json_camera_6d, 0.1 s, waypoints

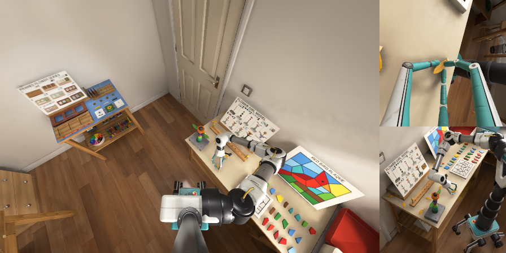R 250 357 1098, 3 90 44, -85 25 -46, 15, tips 0 -16 199, 8 5 197, -13 11 199. Base. Camera 1155, 0 -49 -87
{"arm": {"position": [0.250, 0.357, 1.098], "rotation": [0.526, 0.356, -0.772, -0.850, 0.254, -0.462], "gripper": 0.015, "thumb": [0.000, -0.016, 0.199], "index": [0.008, 0.005, 0.197], "middle": [-0.013, 0.011, 0.199]}, "base": [0.000, 0.000, 0.000]}

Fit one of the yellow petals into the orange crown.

{"arm": {"position": [0.250, 0.347, 1.080], "rotation": [0.535, 0.353, -0.768, -0.844, 0.262, -0.467], "gripper": 0.001, "thumb": [0.000, -0.010, 0.198], "index": [0.008, 0.005, 0.197], "middle": [-0.008, 0.001, 0.196]}, "base": [0.000, 0.000, 0.001]}
